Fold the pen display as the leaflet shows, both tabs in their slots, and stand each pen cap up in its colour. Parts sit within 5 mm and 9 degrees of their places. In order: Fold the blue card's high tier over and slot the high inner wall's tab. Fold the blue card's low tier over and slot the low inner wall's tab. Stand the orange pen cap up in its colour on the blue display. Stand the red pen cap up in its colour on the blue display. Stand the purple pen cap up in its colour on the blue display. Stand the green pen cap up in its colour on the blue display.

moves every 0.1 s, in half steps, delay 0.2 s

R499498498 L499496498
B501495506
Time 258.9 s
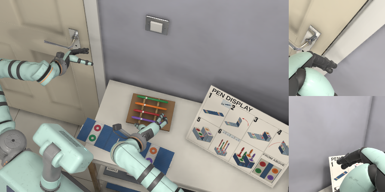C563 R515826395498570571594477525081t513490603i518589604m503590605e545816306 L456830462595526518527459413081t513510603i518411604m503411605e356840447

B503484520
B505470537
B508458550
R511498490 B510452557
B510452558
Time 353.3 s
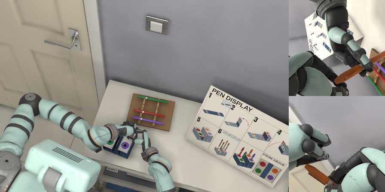C563 R496879404410523536538503592003t512529605i518543606m503545605e546888298 L497869411514564576401505514000t512469604i515460604m505463558e404846417

hold
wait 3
R497496499
hold
Rt504513496 Lt500497498
hold
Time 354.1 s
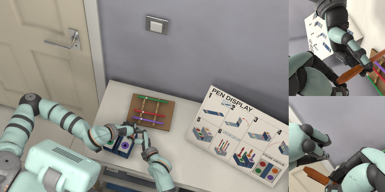C563 R496879404410523536538503592002t511529604i518542605m503545605e546888298 L497869411514564576401505514000t512469604i515460604m505463558e404846417

Lt500496499m500500499
Lt500496499
R497494499 L492488502t500498499i500496500m500501500
R497492499 L482474509t500505500i499489502m500500502
R499492503500498504500 L465470520t500510500i498482502m500500504
R500492509498496513500 L450476530t500510501i498483501m500500504
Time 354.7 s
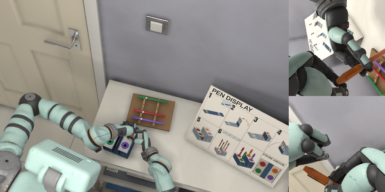C563 R496879404410523536538503592002t512529604i518542605m503545605e546888298 L496868411514564576401505514000t512469604i515460605m505463558e403846417

R500492513496494518500e514490518 L447484532i499489499
R501490515497494520500 L450492529
R503492514497494520500 L462496522t501501500
R502494512497494520500 L475498513t501500500i499500500
R505496513499494519500t505513496i499496498m500499500 L487498505
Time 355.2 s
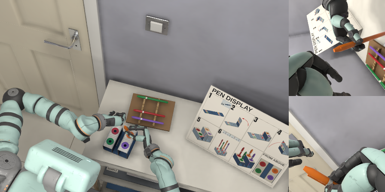C563 R496877407406512532533510594002t512529604i518542605m503545605e549886302 L484864419514564576401505514013t512479605i513443606m505464562e388840419

R505498513499494519500 L494496501t500499500
R502498512497494520500 Li500501500
R500498513496494518500 L499498498
R500498509498496513500
hold
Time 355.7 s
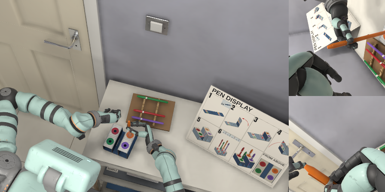C563 R497876411404494526525518595003t512529605i517542605m503545605e550885306 L481863421514564576401505514013t512479605i513442606m505464562e384839418

hold
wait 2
Lt500499500
L501498497
hold
hold
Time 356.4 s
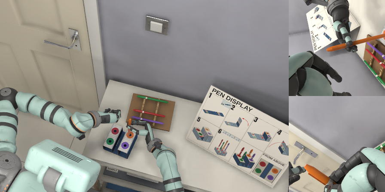C563 R497876413404489525522520595003t512529605i517542605m503545605e548886308 L481864421514564576401505514012t512478605i513443606m505464562e384839418

R501498497506500495500 L499496498
R502500499511500492500
R500502500508500494500
R499502498
R499504498
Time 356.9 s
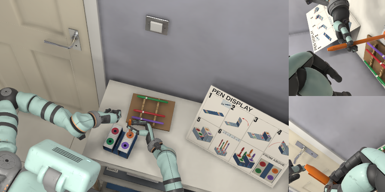C563 R497876413403492524523515596003t512529605i517543605m503545605e547887307 L481864421514564576401505514012t513477604i513443606m505464562e384839418

R499506498
R499506498
R499506498
R499504498
hold
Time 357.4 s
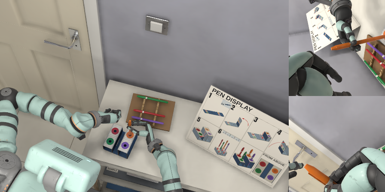C563 R498879413403493524523514596003t513529605i517543606m503545605e545888307 L481864421514564576401505514012t513477604i513443606m505464562e384839418

hold
hold
R498506496
R498520496503500501500
R498534496
R499544498
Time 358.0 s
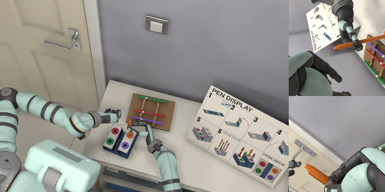C563 R498880412403493524523514596003t513529604i517543606m503545605e544888307 L481864421514564576401505514012t513477604i513443606m505464562e384839418

R499548498
R499546498
R499534498
R499518498t503513496i500495498
R499506498
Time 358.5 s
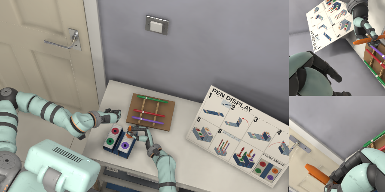C563 R498893412403492524523513597002t513529604i517543606m503545605e535893306 L481864421514564576401505514012t513477604i513443606m505464562e384839418

hold
hold
R499498498t502510497i500496498 L504512512482486487500
Rt501503499i500499500m500499500 L509526527462472475500
Rt500499500i500501500m500501500 L512530532455468470500
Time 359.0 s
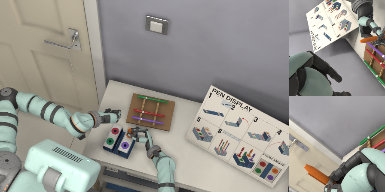C563 R498896412403492524523513596002t512529604i517543606m503545605e534894306 L481864421514564576401505514012t513477604i513443606m505464562e384839418

Ri500502501m500502500 L511530530456468469500
R499498498t501499500i500502501m500503500 L510530531457468470500e497538486
R501498497t501498500i500503501m500503500 L510530531456468469500e499536485
R513498495t501495500i499507500m500506500 L509530529456468469500
R531498490t500490500i499515500m500510500 L509532529457468470500
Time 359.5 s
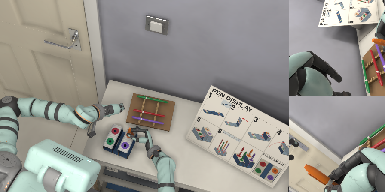C563 R497896412403492524523513596006t512527605i518545606m503547605e534894306 L484873429515586549407530477012t513477604i513443606m505464562e383850415

R552496487t500492500i500514499m500510500 L509532529457468470500
R562496481500500496500t500496500i501512499 L510532531457466470500
R551496473499498480500i501504499 L510534531457466470500
R534494466497498463500t500501500 L509534529457468470500
R526494464497498456500i500499499 L506534529456468469500
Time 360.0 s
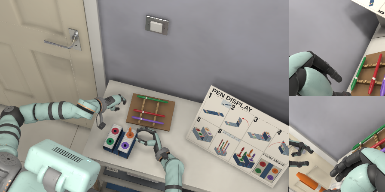C563 R508896410403493524523513596028t512518605i517559606m503558605e538892303 L488883437532594516431534436012t513477604i513443606m505464562e384862409

R526496464497498456500 L506534529456468469500
R524496465495498455500 L507534530457468470500
R524496465495496455500 L509536529460468471500
R524496465497496456500 L519542519467474476500
R522498464497498456500 L530546509476480483500
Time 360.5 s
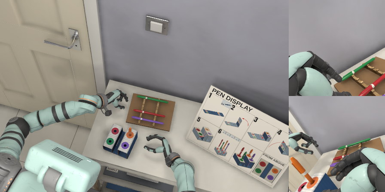C563 R517897400408532522526507596027t513519605i518559605m503559605e554881294 L491894445557582490463515408012t513477604i513443606m505464562e388872402

R522498464495498455500e529464478 L530538500488488490500
R521496467496498457500 L524526494
R512496480498498474500
L501500497
hold
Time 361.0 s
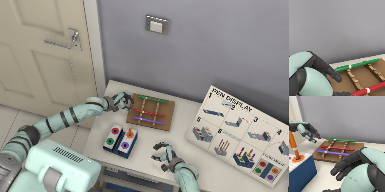C563 R524898391427566519525501597027t512519605i518559605m503559605e564870287 L498904448569571485479500402012t513477604i513443606m505464562e397878397

hold
L511508494
L520520492
L523522492
L521518493
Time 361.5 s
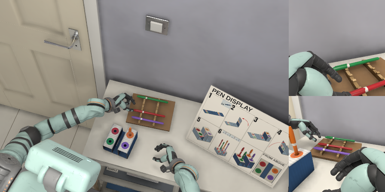C563 R525898390432571518525500597027t512519605i518559605m503559605e565869287 L500906447569571485479500402012t513477604i513443606m505464562e399879396

L513512495
L507506496
L504502498
hold
hold
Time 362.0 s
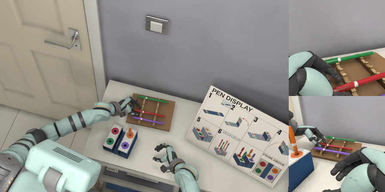C563 R525898390431571518525500597027t512519605i518559605m503559605e565869287 L505911446569571485479500402012t513477604i513443606m505464562e404880394

hold
hold
hold
L496496500e499494507
Le497494508
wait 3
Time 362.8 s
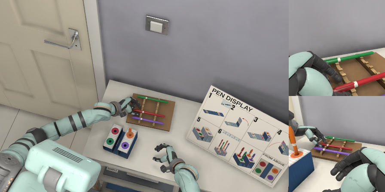C563 R525898390431571518525500597027t512519605i518559605m503559605e565869287 L506912446569571485479500402012t513477604i513443606m505464562e404879395

Lt500495500i500506500
hold
Lt500495500i500506500
Lt500495500i501506500
Lt500496500i501506500
Lt500501500i501507500
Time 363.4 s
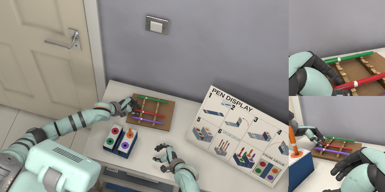C563 R525898390431571518525500597027t512519605i518559605m503559605e565869287 L506912446569571485479500402005t513473605i513448606m505464562e404879395

Lt500498499
Lt501493498i501507497m500500499
Lt501491498m500500497
Lt501490498i501506498
Lt501492498m500500497
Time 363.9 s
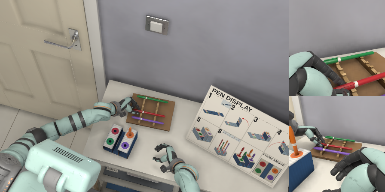C563 R525898390431571518525500597027t512519605i518559605m503559605e565869287 L506912446569571485479500402001t513472605i514454606m505464562e404879395

Li501507498m500500497
hold
L497492499
L497484499m500499498
L496462497501502502500
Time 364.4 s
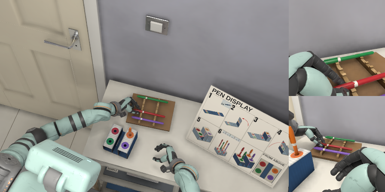C563 R525898390431571518525500597027t512519605i518559605m503559605e565869287 L506911446569571485479500402000t513471605i513453606m506463557e404879395

L490428494507506505500
L478410489517514511500
L467410484531526520500
L458416479539534527500
L454420477540536529500e449442545
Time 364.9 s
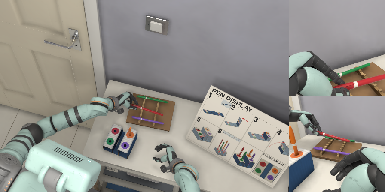C563 R525898390431571518525500597027t512519605i518559605m503559605e565869287 L502896444563577488471508405001t513471605i513453606m506462556e400876399

L456422476542536528500e451434544
L457426473543538530500e457434538
L458436472541538531500
L465446471541536531500
L472456467540536529500
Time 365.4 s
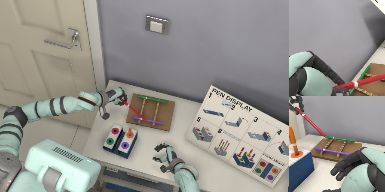C563 R525898390431571518525500597027t512519605i518559605m503559605e565869287 L489876439538592506437530429001t513471605i513453606m506462556e387861410

L477468465540538529500
L482482462541538531500
L487494462543536530500
L492502459542536528500
L496508457540534529500
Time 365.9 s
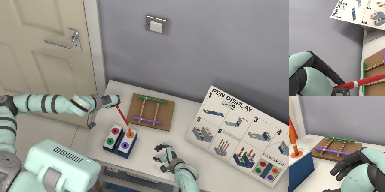C563 R525898390431571518525500597027t512519605i518559605m503559605e565869287 L482868430518592534410529469001t513471605i513453606m506462556e381848415

L496510457540534529500
L495512455540536529500
L494516463534530525500
L496522475522520516500
L497520486511510508500
